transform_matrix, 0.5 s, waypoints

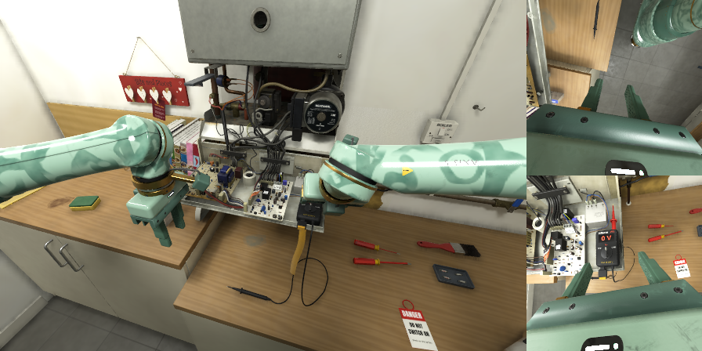R 517 0 442, 60 10 -79, 16 -99 -1, 82. L 365 301 408, -1 -1 -100, -100 -2 1, 40. Base. Head 16 34. Camera 106 25 776, 79 23 -57, 28 -96 0
right matrix: 0.783 0.155 0.602 0.517 0.118 -0.988 0.101 0.000 0.610 -0.009 -0.792 0.442; gripper: 0.082
left matrix: 0.018 -1.000 -0.005 0.365 -1.000 -0.017 -0.008 0.301 0.008 0.005 -1.000 0.408; gripper: 0.040
base: 0.000 0.000 0.000
head: 0.282 0.600

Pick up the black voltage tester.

right matrix: 0.790 0.030 0.613 0.576 0.023 -1.000 0.020 0.027 0.613 -0.002 -0.790 0.395
left matrix: 0.018 -1.000 -0.005 0.365 -1.000 -0.018 -0.008 0.300 0.008 0.005 -1.000 0.408
